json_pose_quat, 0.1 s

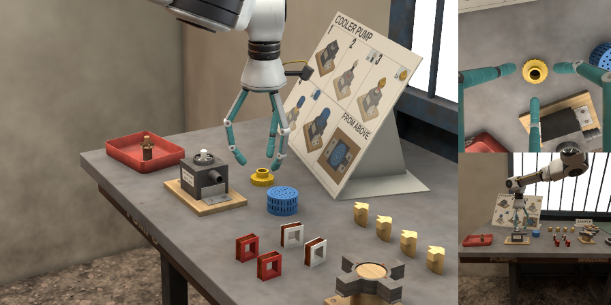R 574 -237 50, 0 0 -100, -89 -46 0, 60, tips 0 -36 200, 32 18 199, -31 18 200. Camera -301 -1288 609, 56 74 -37, 80 -60 0
{"arm": {"position": [0.574, -0.237, 0.050], "rotation": [0.001, 0.855, -0.518, -0.001], "gripper": 0.060, "thumb": [0.000, -0.036, 0.200], "index": [0.032, 0.018, 0.199], "middle": [-0.031, 0.018, 0.200]}}

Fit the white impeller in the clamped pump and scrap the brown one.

{"arm": {"position": [0.574, -0.237, 0.031], "rotation": [0.000, 0.855, -0.518, -0.001], "thumb": [0.000, -0.037, 0.200], "index": [0.032, 0.019, 0.199]}}
